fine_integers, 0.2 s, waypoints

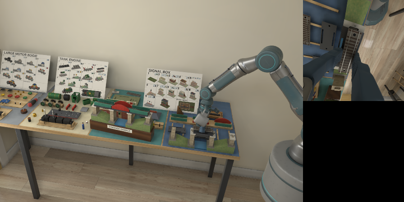R 404 400 137, -10 3 -99, -92 38 11, 30. Base. Camera -775 1023 1102, 83 -21 -52, -22 -98 5
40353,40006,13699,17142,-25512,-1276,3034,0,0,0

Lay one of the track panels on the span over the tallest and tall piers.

40518,39738,12958,16950,-25464,-1557,117,-30,17,1
